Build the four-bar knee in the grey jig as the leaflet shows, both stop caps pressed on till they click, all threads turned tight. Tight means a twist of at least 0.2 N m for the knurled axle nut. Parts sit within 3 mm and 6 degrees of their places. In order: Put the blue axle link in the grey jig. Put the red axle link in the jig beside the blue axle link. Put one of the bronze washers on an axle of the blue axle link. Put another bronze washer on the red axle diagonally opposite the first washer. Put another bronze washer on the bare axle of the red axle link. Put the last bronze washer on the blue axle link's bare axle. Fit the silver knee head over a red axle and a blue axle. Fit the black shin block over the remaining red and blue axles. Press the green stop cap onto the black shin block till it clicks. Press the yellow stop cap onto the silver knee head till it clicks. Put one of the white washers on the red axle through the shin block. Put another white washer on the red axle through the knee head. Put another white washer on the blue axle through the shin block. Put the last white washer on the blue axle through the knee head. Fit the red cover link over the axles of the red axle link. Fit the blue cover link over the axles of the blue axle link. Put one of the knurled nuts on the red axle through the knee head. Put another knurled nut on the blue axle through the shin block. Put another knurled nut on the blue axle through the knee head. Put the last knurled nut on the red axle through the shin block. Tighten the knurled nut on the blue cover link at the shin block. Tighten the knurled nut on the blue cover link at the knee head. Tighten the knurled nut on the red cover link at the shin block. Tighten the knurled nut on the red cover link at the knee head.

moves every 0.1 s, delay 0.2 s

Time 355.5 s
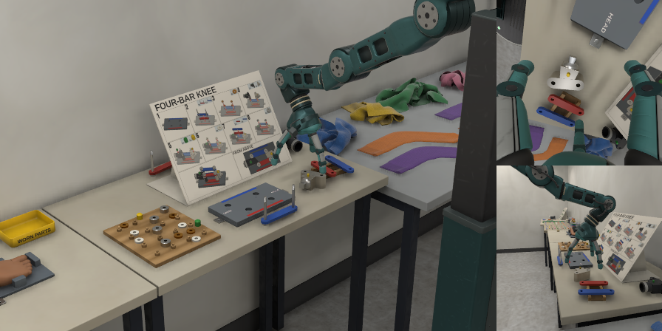C525 R540742777500600500440500580148t500416653i573542653m427542653e567659742

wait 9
R499500500500499500500
R496499497500495500500t500506500i495497500m505497500
R492499495500490500500t500512500i490494500m510494500
R489499493500486500500t500511500i490494500m510494500
R485498491500483500500t500509500i491495500m509495500
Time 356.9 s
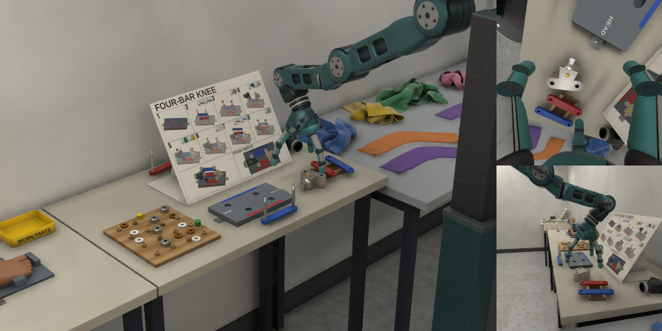C525 R539741776500600500436500577143t500420653i569540653m431540653e566658742

R483498489500480500500t500506500i491495500m509495500
R481497489500478500500t500505500i491495500m509495500
R479497488500476500500t500505500i491495500m509495500
R478497487500474500500t500507500i491495500m509495500
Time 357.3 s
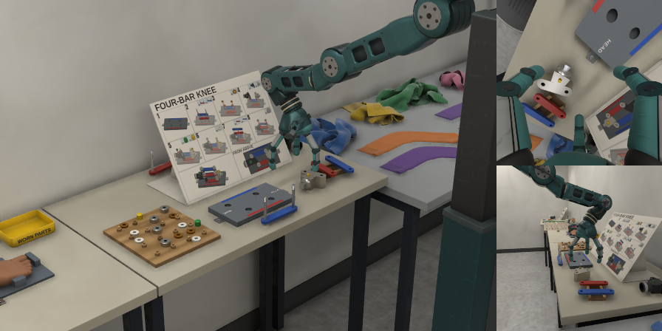C525 R533741773500600500418500558116t500432653i557533653m443533653e561657739

R478498486500473500500t500508500i490494500m510494500
R479497485500473500500t500508500i490494500m510494500
R480497483500474500500t500508500i490494498m510494498
R482498481501474500500t500508499i490494492m510494492
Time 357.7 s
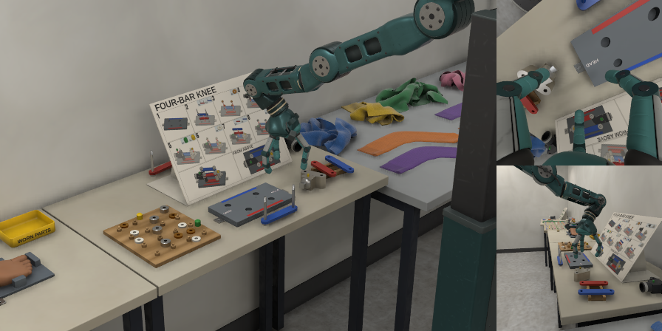C525 R524740767500600500403500523093t500441653i545526653m455526653e553655734

R485497479501473500500t500508500i490494488m510494488
R489497477500473500500t500509499i490494487m510494487
R493497475500473500500t500512492i496498493m504498493
R497498474500473500500t500512488i497498495m503498495
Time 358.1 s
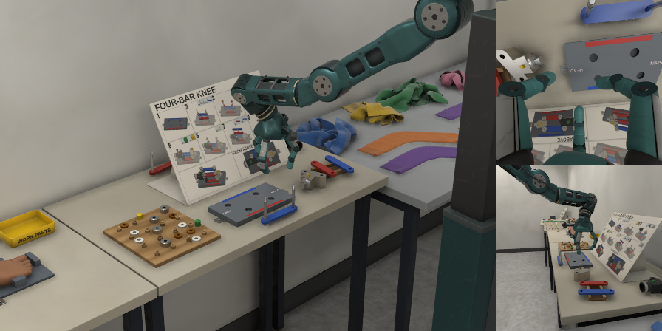C525 R516738759500600500401500483065t500451653i532518643m468518643e553663723

R501498474500473500500t500512486
R504497474500473500500t500510496i494496496m506496496
R506497475500474500500t500498502i500500499m500500499
R506497475499474500500t500499499i501501501m499501501
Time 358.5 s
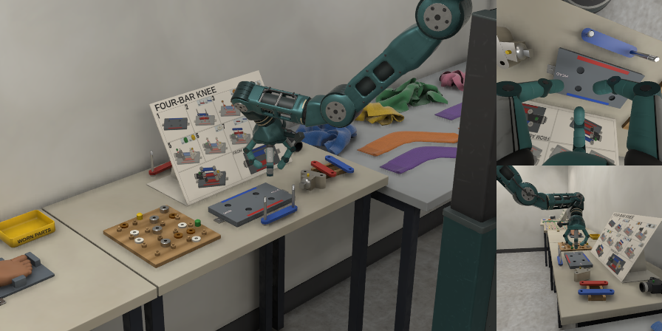C525 R515737748500600500416500446046t500467639i527515636m473516636e559675711

R506498476499474500500t500502497i497498499m503498499
R506499478500476500500t500510495i489493494m511493494
R506501480500479500500t500501498i502501501m498501501
R505502483500482500500
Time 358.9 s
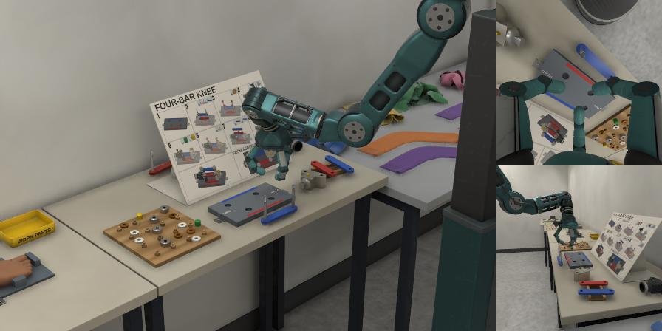C525 R518736737500600500442500418041t500469638i524514635m476514635e568684701

R504503486500485500500
R503504488500488500500
R502508491499493500500
R502512494499497500500
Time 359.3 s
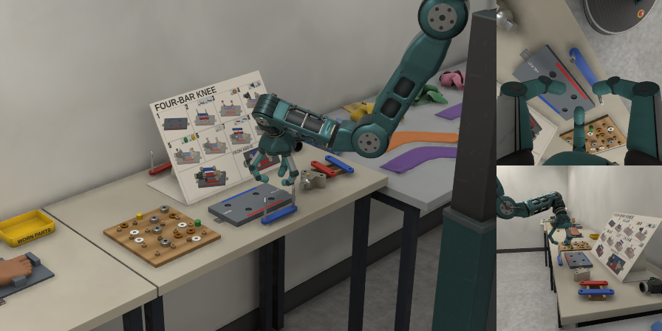C525 R520737730500600500465501406045t500469637i527515636m473515636e575689696

R501509497
hold
hold
hold
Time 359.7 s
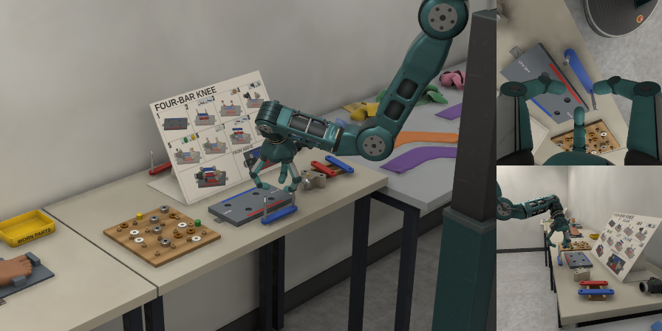C525 R521740728500600500469500405046t500469637i527516637m473516637e578690694

R499504499
R499510499
R499516499
R500521500
R500525500501500501500
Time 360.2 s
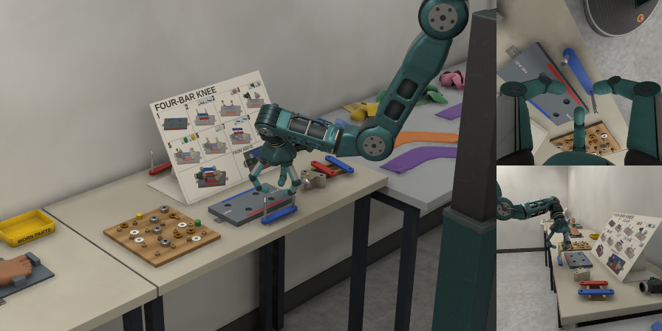C525 R520743728500600500469500405046t500469637i527516637m473516637e578690694

R500526500
R500525500
R500522501
R500517501
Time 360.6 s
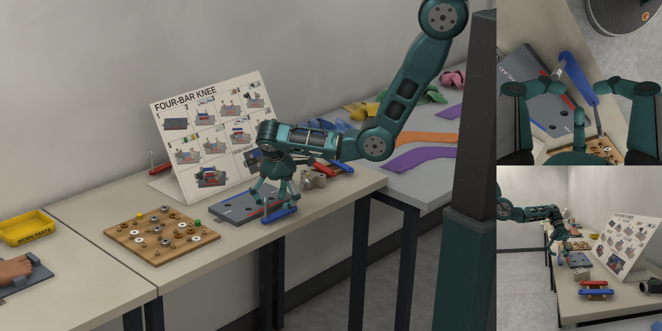C525 R520754728500600500469500405046t500469637i527516637m473516637e578690694

R500513500
R500508500
R500505500
hold
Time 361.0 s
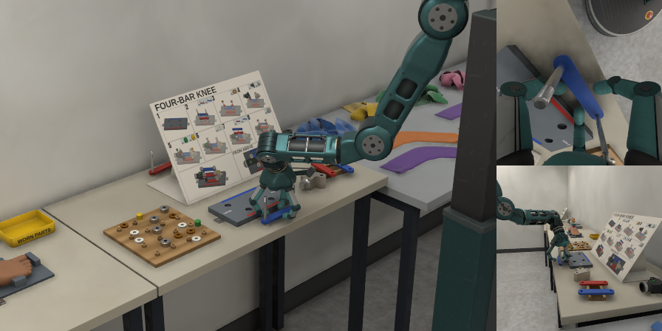C525 R520761728500600500469500405046t500469637i527516637m473516637e577690694

hold
hold
hold
Rt500506500i495497500m505497500
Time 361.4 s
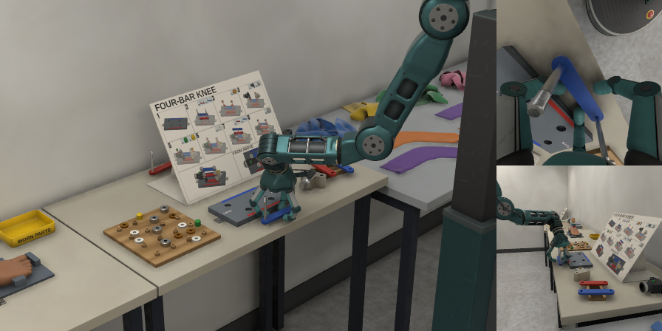C525 R520761728499600501469500405046t500469637i527516637m473516636e577690694

Ri490494500m509495500
Rt500505500i494496500m509495500
Rt500504500i495497500m505497500
Rt500499499i498499498m501499498
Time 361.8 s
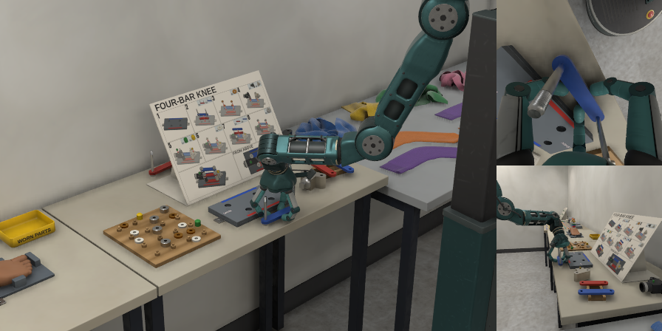C525 R520762728499600501469500405034t500474637i522513637m478513637e577690694

Rt500501498i495497497m503498497
Rt500503497i492495495m506496495
hold
hold
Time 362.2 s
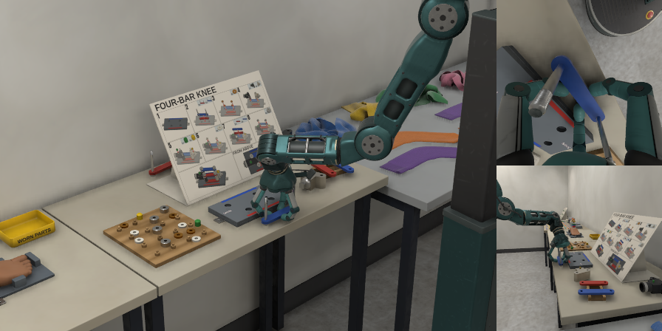C525 R520762728500600500469500405032t500475636i522512637m480512636e577690694

hold
R500493500
R502486500500501500500
R511483501499503500500
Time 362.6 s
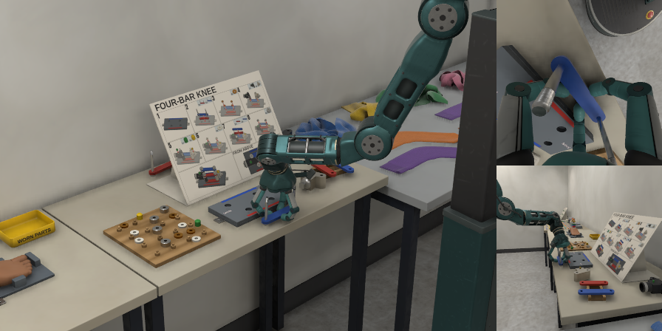C525 R520762728500600500469500405030t500476635i521512637m481511635e577690694

R524485503499506500500
R540488505499510500500
R552491507500513499500
R558494508499516499500
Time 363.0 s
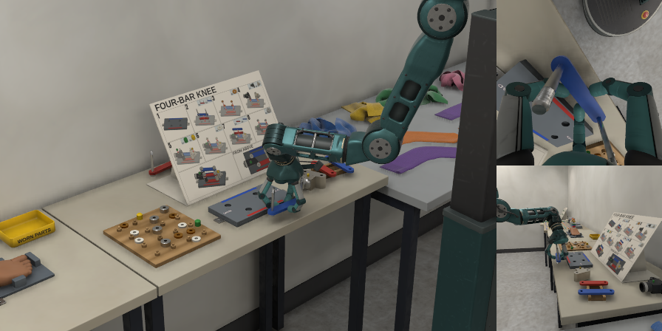C525 R527755729499600500463499407030t500476635i521512637m481511635e582692693

R561495508499517499500
R561495508499516499500
R561495508500516499500
R561495508500516499500
